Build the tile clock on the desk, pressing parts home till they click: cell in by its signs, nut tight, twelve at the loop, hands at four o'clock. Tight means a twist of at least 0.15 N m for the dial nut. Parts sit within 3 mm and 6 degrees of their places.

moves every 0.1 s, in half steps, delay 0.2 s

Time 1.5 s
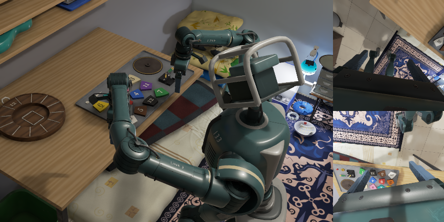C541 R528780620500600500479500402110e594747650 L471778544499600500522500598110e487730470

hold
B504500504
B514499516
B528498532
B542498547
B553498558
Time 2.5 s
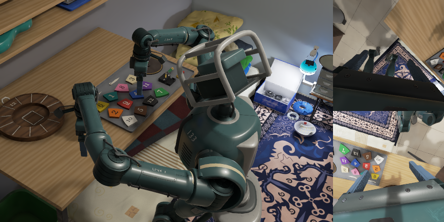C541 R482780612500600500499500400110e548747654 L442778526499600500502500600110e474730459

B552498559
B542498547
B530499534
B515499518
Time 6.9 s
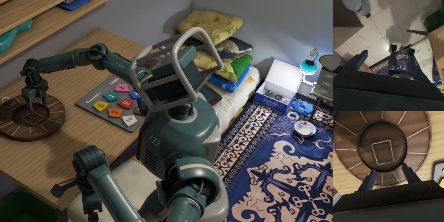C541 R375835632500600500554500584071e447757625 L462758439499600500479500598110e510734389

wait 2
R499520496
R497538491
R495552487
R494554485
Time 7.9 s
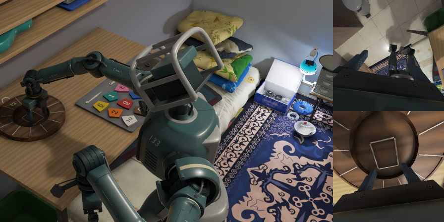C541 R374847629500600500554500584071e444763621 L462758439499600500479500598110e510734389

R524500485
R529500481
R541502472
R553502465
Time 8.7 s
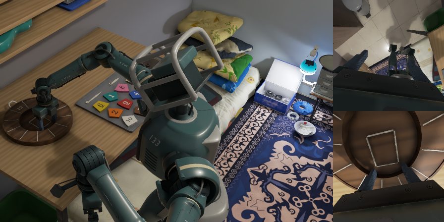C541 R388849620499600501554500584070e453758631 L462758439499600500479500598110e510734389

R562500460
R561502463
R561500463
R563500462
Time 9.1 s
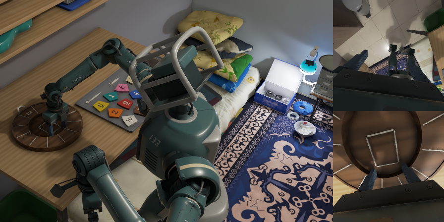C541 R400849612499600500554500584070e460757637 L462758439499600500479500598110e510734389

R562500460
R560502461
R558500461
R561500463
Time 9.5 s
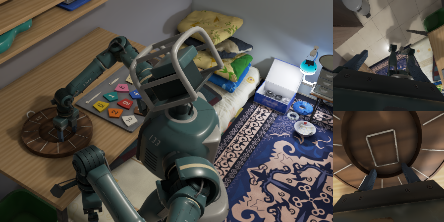C541 R412849605499600501554500584070e466757641 L462758439499600500479500598110e510734389

R560500461
R561500463
R561500463
R554500467
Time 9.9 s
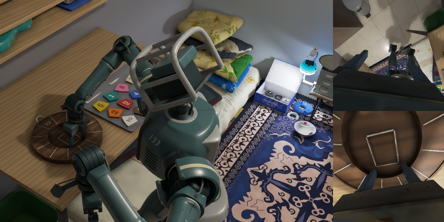C541 R424849597499600501554500584070e471758643 L462758439499600500479500598110e510734389

R531492480497500499500
R510484492
R498472501
R498468501
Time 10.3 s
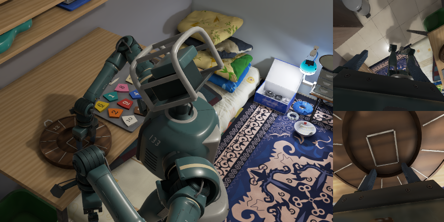C541 R433849592500600500554500584071e473758644 L462758439499600500479500598110e510734389

R498478501
hold
hold
hold
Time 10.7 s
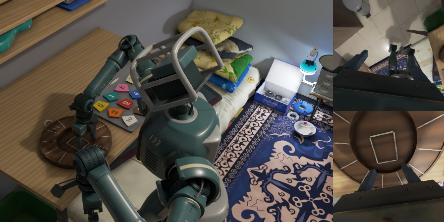C541 R433844592500600500554500584071e476757645 L462758439499600500479500598110e510734389

R500478500
R500454500
R500444500
R500452500
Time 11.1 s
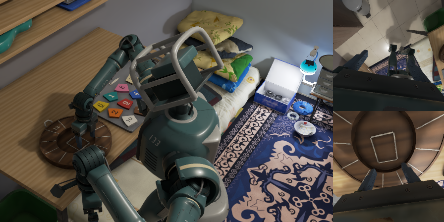C541 R433842592500600500554500584071e476757646 L462758439499600500479500598110e510734389

R500472500
hold
R500500500
hold
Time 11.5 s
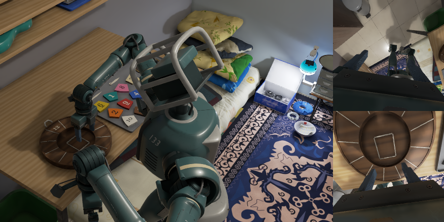C541 R433832592500600500553500584071e480757647 L462758439499600500479500598110e510734389

B499500500
B496497500
B490490500
B483483500
B476476500
B470471501
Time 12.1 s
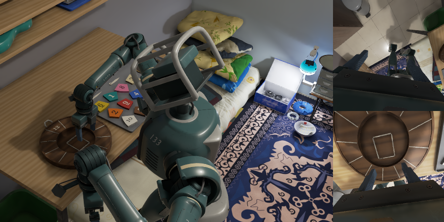C541 R434832593500600500554500584071e481757649 L463759441499600500479500598110e512734391

B467468501
B465466501
B465465500
B465466500
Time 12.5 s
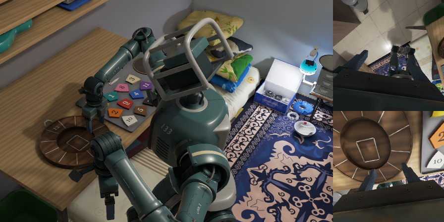C541 R442832605500600500553500585071e490757662 L471759452499600500479500598110e521734405

B468469500
B473474501
B478479501
B485485500
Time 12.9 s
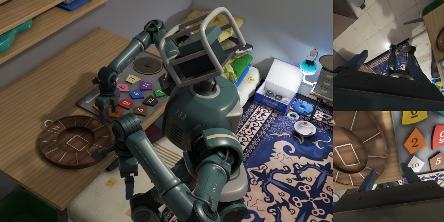C541 R454832624500600500553500585071e501757679 L484758472499600500479500598110e532734422

L499500498 B492492500
hold
hold
hold
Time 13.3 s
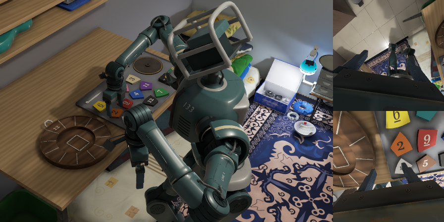C541 R460832632500600500553501585071e507757688 L490758480499600500478500598110e538734430

hold
hold
hold
R501498502
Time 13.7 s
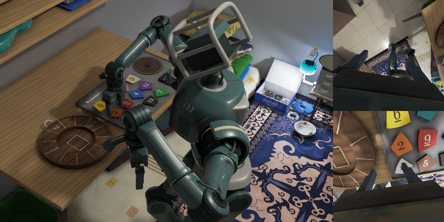C541 R459832632500600500553500585071e506757687 L489758479499600500478500598110e538734430

R505486507500496500500
R511474519500492500494
R530480551500478500500
R550494584500464500489
R564500604500456500500
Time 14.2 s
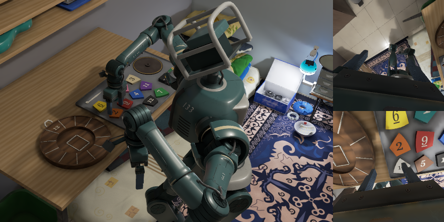C541 R460830634500600500551500586070e510757688 L489758479499600500478500598110e538734430

R567500612500452500494e646518502
R568500614502450499500
R568500614502450499495
R566500616502450499500e612496474
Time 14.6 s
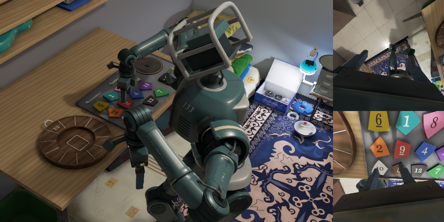C541 R473829654500600499524501597053e537760691 L490758479499600500478500598110e538734430

R566500614502450499495e593498470
R568502614502450499500e576492470
R568502615502450499494e566486471
R568500614502450499500e550490475
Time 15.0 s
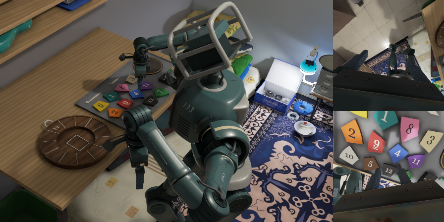C541 R487829678500600499489501599043e560760686 L490758479499600500478500598110e538734430

R565498612502450499495e537494480
R568500614502450499500e523492487
R568500614502450499494e515498490
R568500615502450499500e507504495
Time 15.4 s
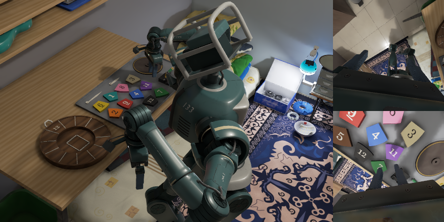C541 R499829699500600500459500591033e571758681 L490758479499600500478500598110e538734430

R567502612501450497496e491502505
R562510603501454497500e483508511
R551516586500462500500e479514512
R530534551500476500500e482520509
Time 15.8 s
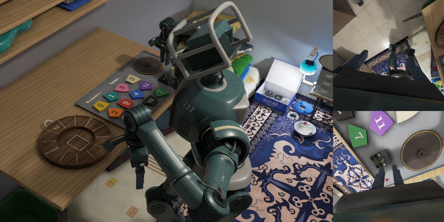C541 R515829726500600500427500568022e573758680 L490758479499600500478500598110e538734430

R510546520e487520505
R499536503e492516503
R497518499
hold
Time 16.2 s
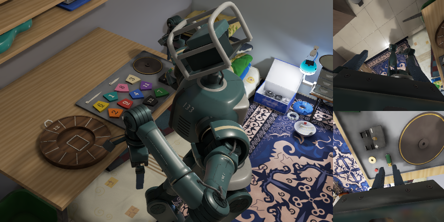C541 R522834738500600499416500554022e569762682 L490758480499600500478500598110e538734430

hold
hold
hold
R498518501
R498536501502498499500
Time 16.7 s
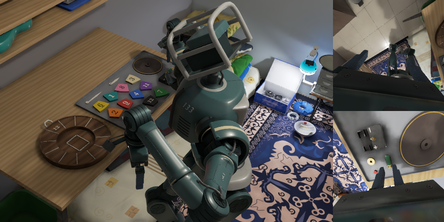C541 R522837738500600500416500554022e569763682 L489758479499600500478500598110e538734430

R497546499
R497544499
R500538500
R500530500
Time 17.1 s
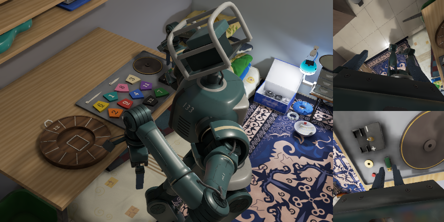C541 R522842738500600501415500553022e567765682 L489758479499600500478500598110e538734430

R500516500
hold
R500500500
R500500500500500500478
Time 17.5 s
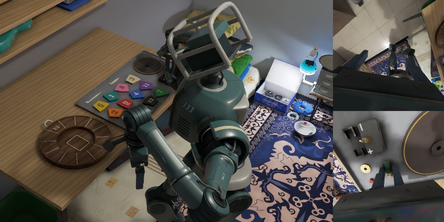C541 R521850738500600501415500553022e566768683 L489758479499600500478500598110e538734430

hold
hold
hold
hold
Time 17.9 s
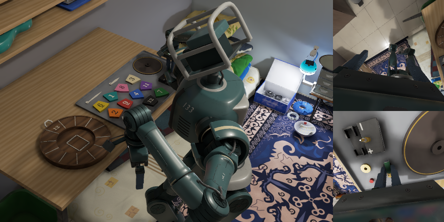C541 R522850738500600501415500553014e566768683 L490758479499600500478500598110e538734430

hold
R500482500e506498498
R499460498e513486495
R502438493e518474496
R500430483e524468491
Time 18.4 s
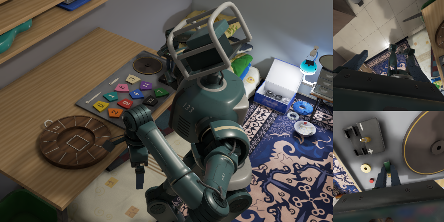C541 R521849738500600501415500553013e566768682 L489758479499600500478500598110e538734430

R503438461
R502452437
R504472413
R502494401498500501500e544460469 Le502500499
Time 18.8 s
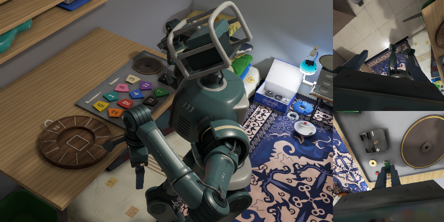C541 R522836734500600501415500553013e572761680 L489758479499600500478500598110e538734430

R503526422e522456483
R503548452e496458501
R501552480e478468515
R500544494498500501500e478478515
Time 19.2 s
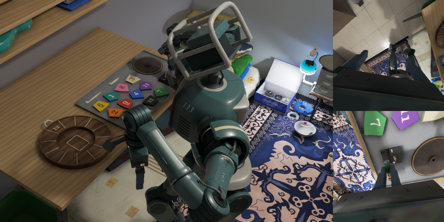C541 R522833717500600501415500553013e580753675 L490758479499600500478500598110e538734430

R502528499e483484511
R500512500e489486506
hold
hold
